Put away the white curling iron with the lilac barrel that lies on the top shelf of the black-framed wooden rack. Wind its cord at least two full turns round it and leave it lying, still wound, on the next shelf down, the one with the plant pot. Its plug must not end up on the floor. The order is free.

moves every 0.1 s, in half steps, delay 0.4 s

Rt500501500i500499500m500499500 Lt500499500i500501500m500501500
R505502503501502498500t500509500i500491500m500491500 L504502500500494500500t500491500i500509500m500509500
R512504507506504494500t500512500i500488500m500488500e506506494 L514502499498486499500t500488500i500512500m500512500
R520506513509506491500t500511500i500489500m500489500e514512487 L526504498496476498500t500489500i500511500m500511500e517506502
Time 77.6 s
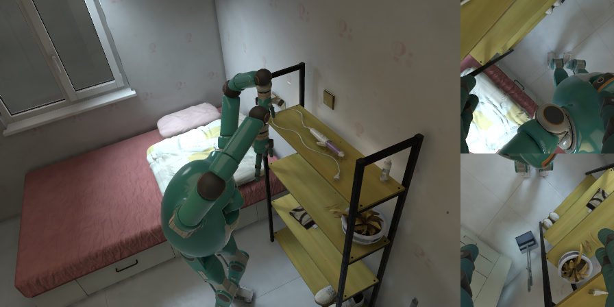C539 R505722498500600500537500593126t500425646i512574647m488574647e461691444 L515722568501600500462500407126t500575645i512426647m488426647e478702621

R527510517512508486500t500508499i500490499m500490499e519518483 L538508498495466497500t500491500i500511500m500511500e520506502
R534512521514510483500t500507500i500489500m500489500e520518481 L544510499495458497500t500493500i500511500m500511500e509498496
R536514522516510484500t500506500i500489500m500489500e516518479 L544510499495454497500t500494500i500511500m500511500e508496493
R534510521517510482500t500506500i500488500m500488500 L543508496493454496500t500494500i500511500m500511500e515502497
R536512522517510482500t500507500i500489500m500489500 L547510498493456496500t500494500i500511500m500511500e516502495
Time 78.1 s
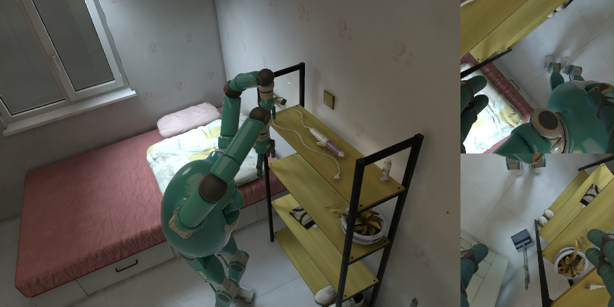C539 R509724501507600506540492591105t500438646i512560647m488560647e463693442 L520723568502600497478498402105t500562646i512439647m488439647e481702621

R538514523517512482500t500507500i500489500m500489500e514518483 L547510498495456497500t500493500i500511500m500511500e519502494
R535512524517512482500t500508500i500488500m500488500e516520484 L548508496496454495500t500492500i500511500m500511500e519502494
R536512522517510482500t500509500i500490500m500490500 L546510495495454497500t500491500i500512500m500512500e515500493
R536512522517510482500t500509500i500495500m500495500 L545510497493454496500t500491500i500512500m500512500e517502493
R535512524517510482500t500509500i500496500m500496500 L545508497494456494500t500491500i500505500m500505500e517502493
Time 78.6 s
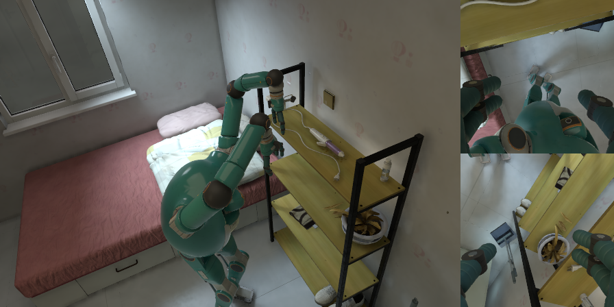C539 R519727507524595519546471584078t500448646i512543647m488543647e466697437 L532726567506600494520492402080t500553646i512456647m488456647e484702620

R535514524516510484500t500509500 L547512498496456495500t500491500i500505500m500505500e523506495
R537512525517512482500t500502499i500496499m500496499 L547512498495454497500t500489500e520502493
R537514525517512482500t500510498i500490498m500490498 L548512496493454496500t500498499i500504499m500504499e515500490
R537514525515512481500t500502500i500498500m500498500 L546512495493456496500t500490498i500510498m500510498e517502489
R537516525515510481500t500510498i500495499m500495499 L545514497495456497500t500497499i500502499m500502499e522504489
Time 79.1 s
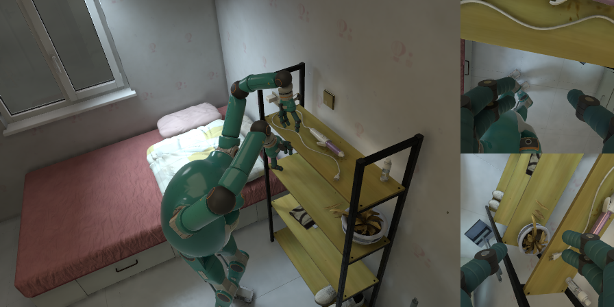C539 R529730514541586530548452574056t500460646i512534647m488534647e468700434 L545728566512599492558487420054t500540646i512468647m488468647e490703618

R537514527517510482500t500500501i500505501m500505501 L547516498495454497500t500489498i500506499m500506499e524506490
R539516528517510482500 L548520496494454494500t500499501i500496501m500496501e524506490
R540518531517512482500 L550526496494454494500i500496501m500496501e525510491
R539516533517512482500 L550528496493454496500e530512491
R540518535517510482500 L552532497493454496500e531512490
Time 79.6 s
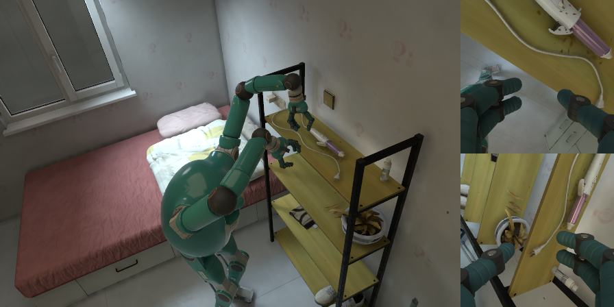C539 R539733521558573537545434560042t500469644i512528646m488528646e469700434 L557732565518598493586481452038t500530645i512475646m488475646e495703615

R542518536515510481500 L552534497495456497500e529512489
R542522536515510481500 L552538497495456497500e533514486
R542520536517512482500 L552538497493454496500e531514485
R542520536516512484500 L550538496493456496500e530514482
R540518536516510484500 L548536496496458495500e528514481
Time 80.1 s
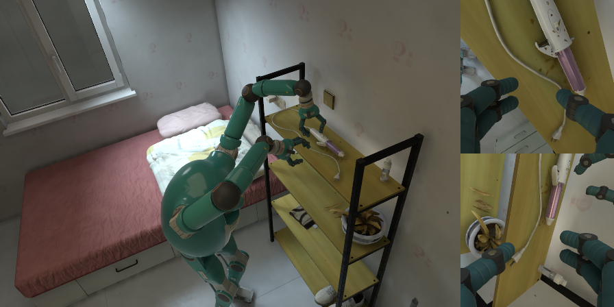C539 R551738530572556540538419545049t500466646i512533647m488533647e472700441 L571740564523597496597476492041t500530646i512471647m488471647e503706611

R532516529513508484500 L540530497496464495500e524510481
R523510520511506488500 L530520498496474498500e517508486
R514504512 L517512498498486499500e511506492
R506502506502502496500
hold
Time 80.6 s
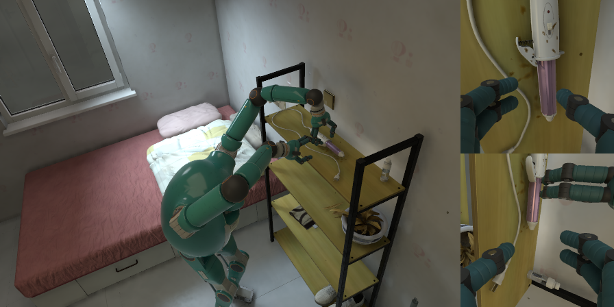C539 R561743540583539539529409530049t500466646i512533647m488533647e480705450 L584749563527596501591474531041t500530646i512471647m488471647e511710606

R498500499500500500500
hold
hold
R500500500 L502506501
L506516501
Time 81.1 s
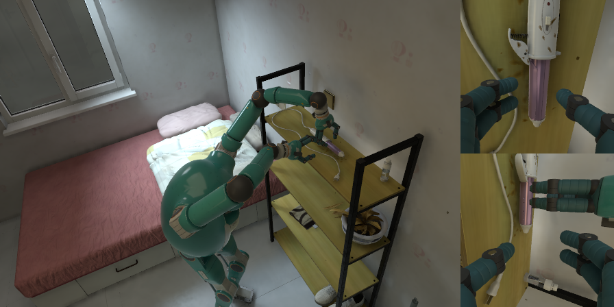C539 R563744541585536539527407526049t500466646i512533647m488533647e483706452 L587751563527596502589474537041t500530646i512471647m488471647e512710605

L512528502
L515536501
L515534501
L511524501
L504512500
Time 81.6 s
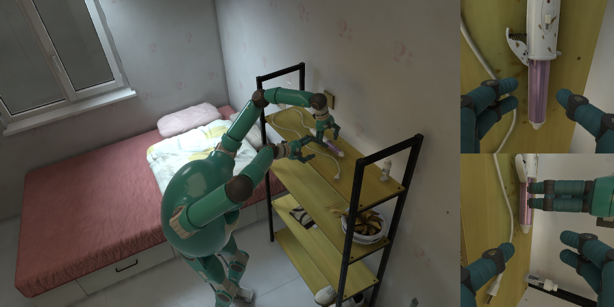C539 R563743541585536539527407527049t500466646i512533647m488533647e482706452 L588754563527596502589474537041t500530646i512471647m488471647e513711605

hold
L500502500
hold
hold
hold
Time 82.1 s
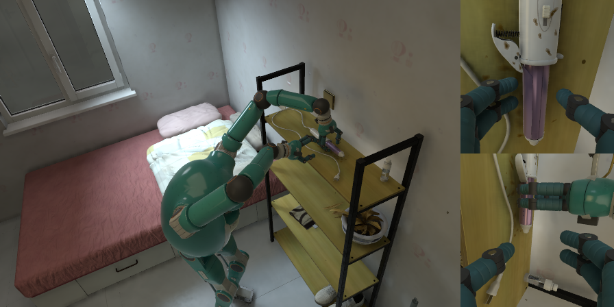C539 R563743541585536539527407527049t500466646i512533647m488533647e482706452 L590759563527596502589474537041t500530646i512471647m488471647e514712605

L500504500
L500508500
L500510500
L500510500
L500510500
L500500500
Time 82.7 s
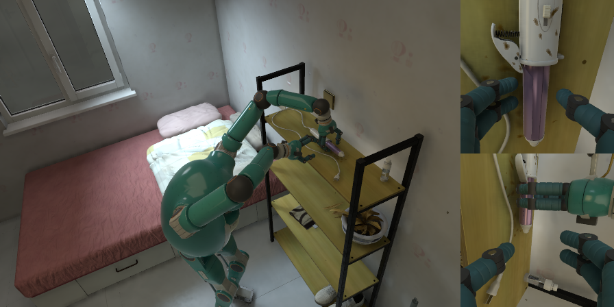C539 R563743541585536539527407527049t500466646i512533647m488533647e482706452 L590760563527596502589474537041t500530646i512471647m488471647e514713606

hold
hold
hold
hold
Li500499501
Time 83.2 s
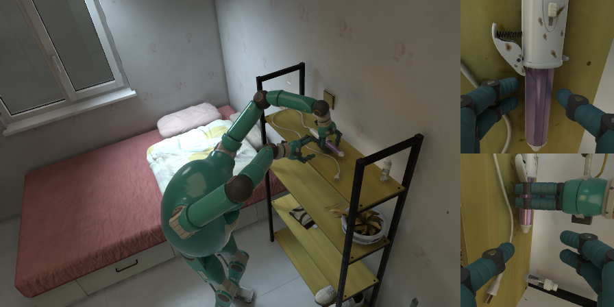C539 R563743541585536539527407526049t500466646i512533647m488533647e483706452 L590761563527596502589474537041t500530646i512472646m488471647e515713606

Lt500496500i500502501m500503500
L502500501t500495500i500505500m500505500
L502500501498502499500t500494500i500505500
Lt500494500i500506500m500505500
L500498500t500494500i500506500m500505500
Lt500495500i500506500m500505500
Lt500499500i500501500m500505500
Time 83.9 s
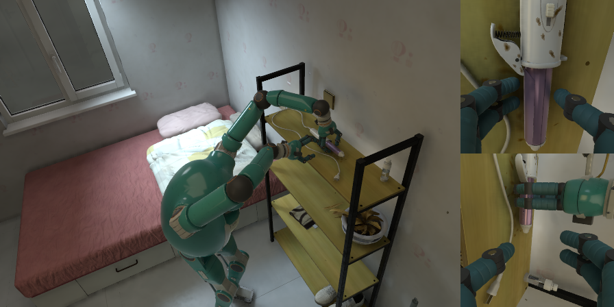C539 R563743541585536539527407527049t500466646i512533647m488533647e483706452 L590761563527596502589474537033t500525646i512475647m488475647e514713606

Lt500495498i500504498m500503499
Lt500485494i500511496m500509497
R504502502 L498498499498502504500t500476489i500518493m500516494
R505502503 L494494499495504509500t500475489i500520493m500518493
R510504508500502500500 L488488498490510515500i500521492
R513506509 L486482497485514519500m500519493
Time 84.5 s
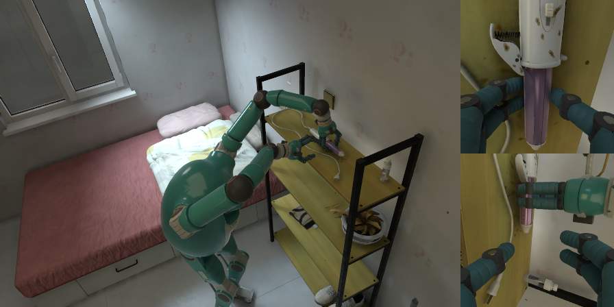C539 R563743541585536539527407527049t500466646i512533647m488533647e483706452 L590761563527596501589474537026t500522646i512478647m488479647e514713606

R515508510498504499500 L485480499483516523500
R518508510 L483480498482516524500
R518508510 L482482499482516524500
R518508510500502500500 L484482500482516524500
R518508512499504497500 L484484500481518526500
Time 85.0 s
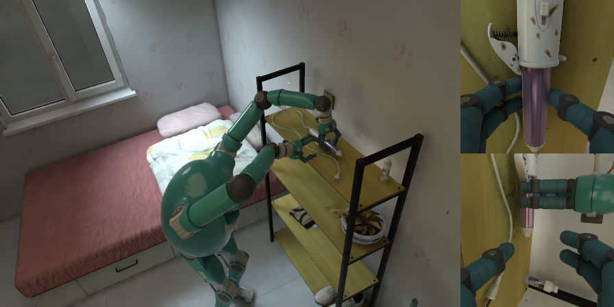C539 R565744543585536538527407526049t500466646i512533647m488533647e484708455 L588758563515598491594488531023t500519645i512478647m488479647e516715606

R522510514 L486484501482516524500
R529514514500502500500 L490490501486512517500
R538514514 L494494499492506510500
R539514517e513518530
R535514515
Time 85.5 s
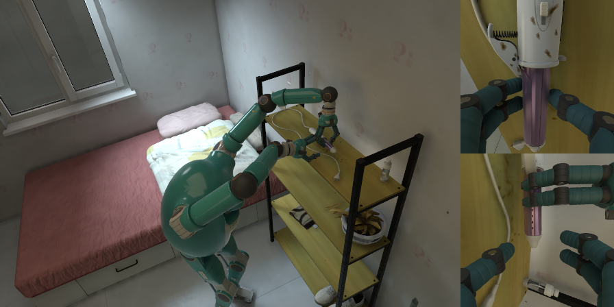C539 R570747546587535535527407527049t500466646i512533647m488533647e487711460 L582754562490596474598515515023t500519645i512478647m488479647e521718601

R528512511
R521510507
hold
R502500501
hold
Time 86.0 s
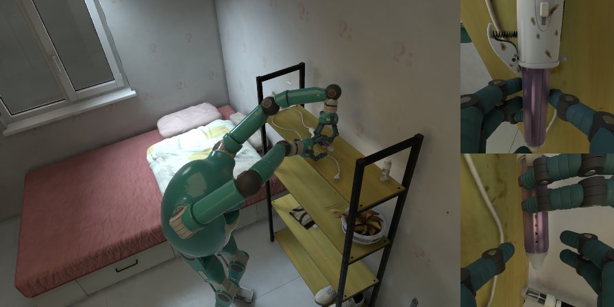C539 R580750549587535534527407526049t500466646i512533647m488533647e491716467 L581753562483594469597521511023t500519645i512478647m488479647e522719600

R500500500
Rt500504500i500497500m500497500
R500500500t500505500i500495500m500495500
Rt500505500i500495500m500495500
R498498499t500505500i500495500m500495500
Rt500505500i500495500m500495500
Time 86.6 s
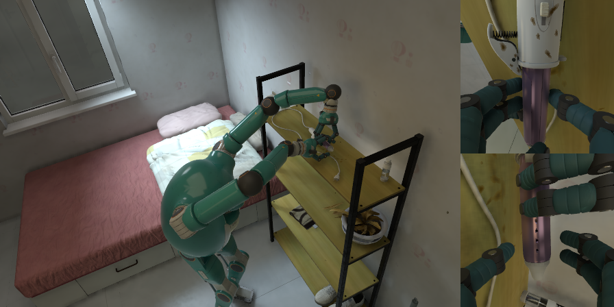C539 R582751550587535534527407526049t500467646i512533647m488533647e492717468 L581753562483594470597521511023t500519645i512478647m488479647e522719600

Rt500506500i500495500m500495500
Rt500506500i500495500m500495500
Rt500506500i500495500m500495500 Lt500478491m500520492
Rt500506500i500495500m500495500
Rt500501500i500495500m500495500
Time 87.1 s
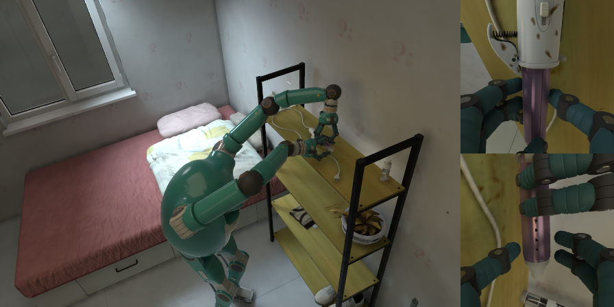C539 R582751550587535534527407526033t500475646i512525647m488525647e491717468 L581753562483594470597521511023t500519645i512478647m488479647e522719600

Ri500495500m500495500
Rt500505498i500497499m500498499
Rt500516494i500492497m500492497
Rt500525489i500485494m500486494
Rt500526488i500482493m500482493
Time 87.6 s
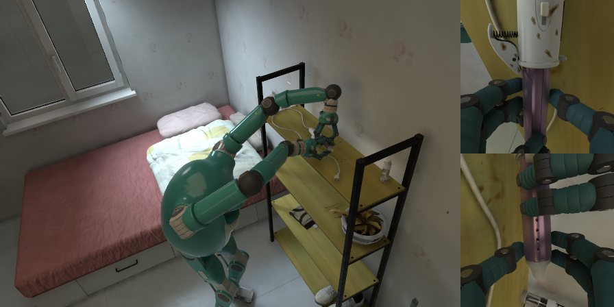C539 R582751550587535534527407526024t500478646i512520647m488519647e491717468 L581753562483594470597521511023t500519645i512479647m488479646e522719600

hold
hold
Ri500481493
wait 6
R500500500 Lt500488495i500512496m500511496
L502500501t500499500i500501500m500501500
Lt500501500i500499500m500499500
Lt500502500i500497500m500498500
L500498500t500503500i500497500m500497500
Lt500508500i500494500m500493500
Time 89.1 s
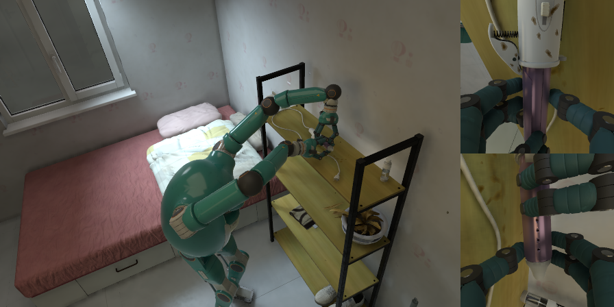C539 R582751550587535534527407526020t500481645i512519646m488519646e492717468 L581753562483594470597521511024t500520645i512478647m488479647e522719599

L499498502501500498500t500510500i500493499m500492499
L499494502500500496500t500508500i500495499m500494499
R500498496 L498480508500496488500m500497500
R503500490 L495468513503494479500
R507500479500502504500 L495462513502492471500
R511500467499504511500 L497466505500492470500
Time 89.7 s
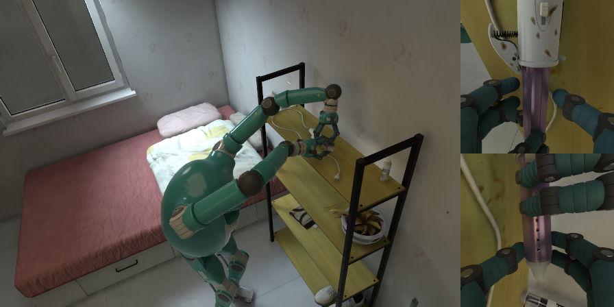C539 R582751550587535535527407526020t500481645i512519646m488519646e492717468 L581752562484594470597521511041t500529645i512471647m488471646e522719600

R518500451498506520500 L504478493498496474500
R523502437497508526500 L508492481499498477500
R528500429497510530500 L508500473498498478500
R527500430496510532500 L508502468496498477500e490506522
R525498434496508532500 L508506461497498473500e492508523
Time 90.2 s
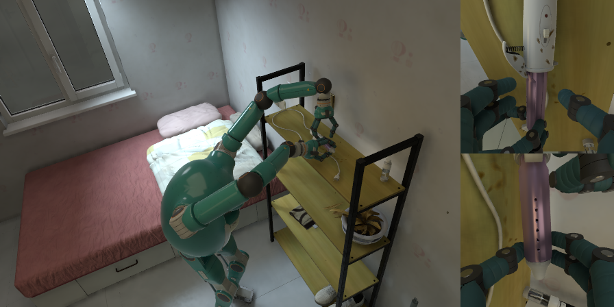C539 R584751545586540533532409526020t500481645i512519646m488519646e491716464 L581744564506595470599499517045t500532645i512469646m488469647e513715611

R523500437497508535500 L508510452498498470500
R521500441498508533500 L508510447498498467500
R520502447497508530500 L507514449497498469500
R516498459496506523500 L503512461497500476500
R511500472499504515500 L503506474498500483500
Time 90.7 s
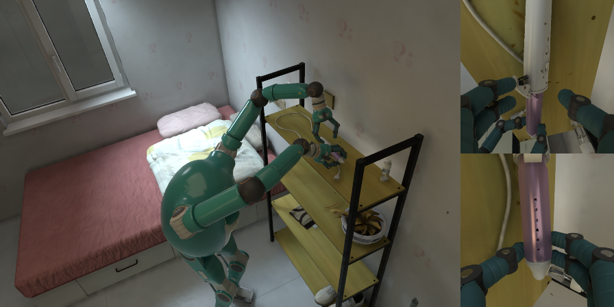C539 R590752527573563525558423525020t500481645i512519646m488519646e494721461 L584745556528591469596477519045t500532645i512469646m488469647e510715616

R506500485501504507500 L502504488
R501498494499502502500 L500502496499500497500
hold
R500498500
L500502500
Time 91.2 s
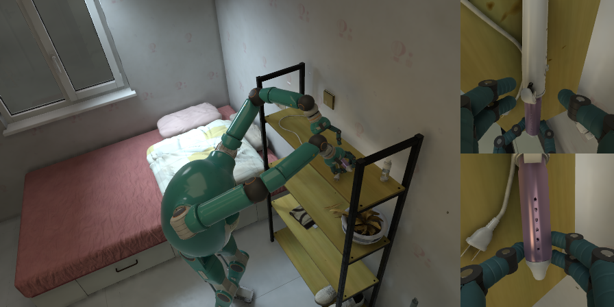C539 R594753515559578520575438523020t500481645i512519646m488519646e497726469 L586747545548582467588457520045t500532645i512469646m488469647e509715618

L502508496
L504516493
Rt500523490i500481492m500482493 L508524490
L511528488
L513526489
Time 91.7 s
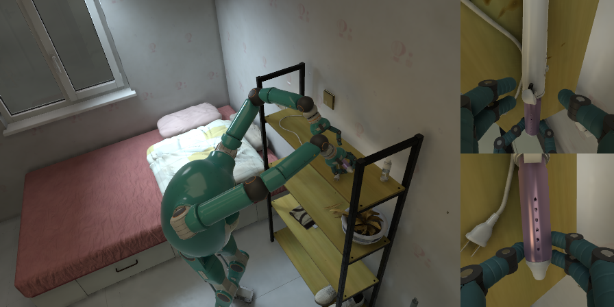C539 R594752515559579519575438523020t500481645i512519646m488519646e496726470 L586747545548581467588457521045t500532645i512469646m488469647e509715618

L512524491
L511518492
L507512495
L504506497
hold
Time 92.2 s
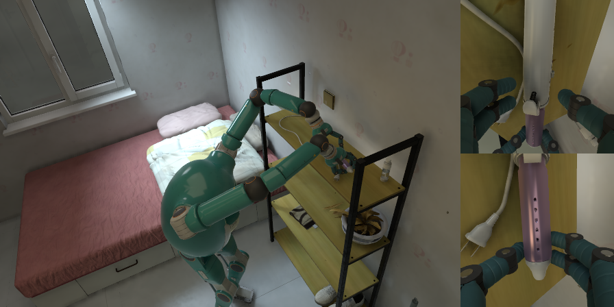C539 R594752515559579519575438523020t500481645i512519646m488518646e496726470 L589754542548581467588457521045t500532645i512469646m488469647e511715616

hold
L503502499t500496500i500504500m500504500
L504504497m500505500
L505506496t500495500i500504500m500505500
L503506495t500495500i500504500m500505500
Lt500496500i500504500m500505500
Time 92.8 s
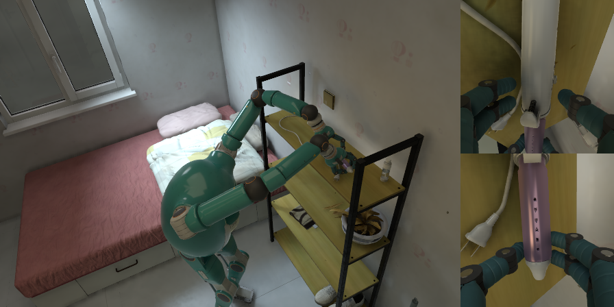C539 R594752515559579519575438523020t500481645i512518646m488518646e496726470 L590756541548581467588457521045t500532645i512469646m488469647e511715615

Lt500496500i500504500m500505500
Lt500496500i500504500m500501500
Lt500501500i500504500
Lt500499500i500501500m500502500
Lt500490497i500506498m500509497
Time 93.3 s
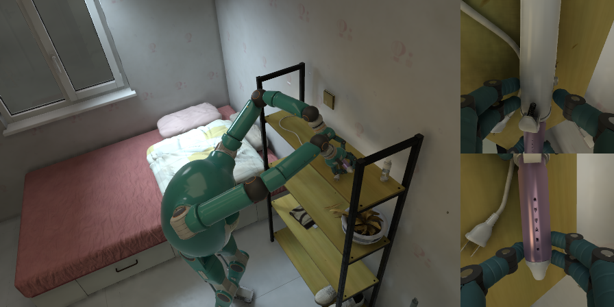C539 R594752515559579519575438523020t500481645i512519646m488518646e496726470 L591757540548581467588457521032t500525645i512476646m488476647e512715614

Lt500480493i500513496m500516495
Lt500475489i500518494m500520493
Li500518494
Lm500520493
Rt500518493i500486495m500486495 Li500519493
Rt500506498i500495498m500495498 L502500501
R500500500t500499500i500501500m500501500
Rt500498500i500502500m500502500
Rt500497500i500503500m500503500
Rt500496500i500504500m500504500
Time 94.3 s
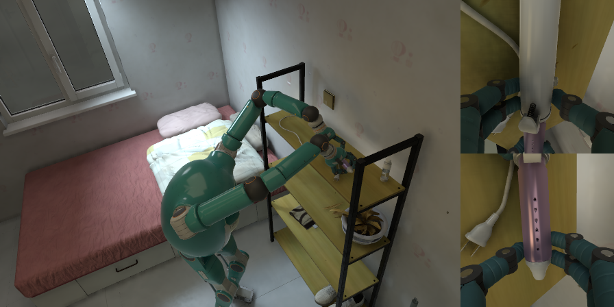C539 R594752515559579519575438523020t500481645i512519646m488518646e496726470 L591757541548581467588457521027t500522645i512478646m488477646e512715614

R498498499t500493500i500506500m500506500
Rt500495500 L498498499
R498496499502500501500
R491490495504502502500 L499496502
R484480491504502505500 L499494506500498500500
